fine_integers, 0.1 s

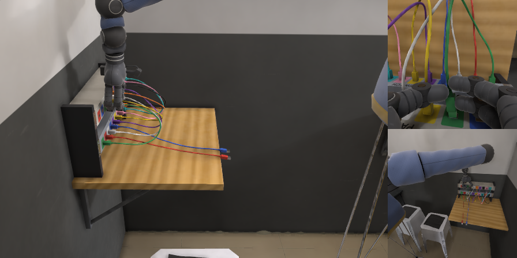R 866 -509 1060, 8 -15 -99, 5 99 -14, 3, tips 0 -17 159, 15 4 160, -15 14 161. Base. Camera 593 594 1557, 0 -88 -47, -100 -1 1
86634,-50899,105971,680,30534,-2218,293,0,-1666,15912,1517,359,16003,-1517,1395,16089,0,0,0

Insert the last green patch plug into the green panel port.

86989,-50574,105982,1747,30548,-2245,0,0,-1237,15688,1517,124,15869,-1517,885,15868,-4,1,2
